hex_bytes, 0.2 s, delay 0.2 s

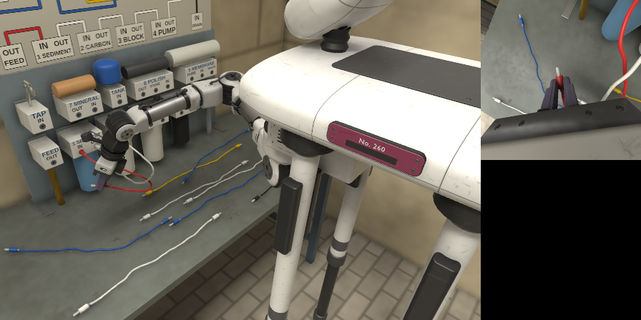R -401 675 867, -41 91 1, 4 0 100, 12. Base. Camera 855, 2 55 83, 100 -3 0

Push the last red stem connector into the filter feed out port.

9F585E80D6AD81FAD8FFF800800800
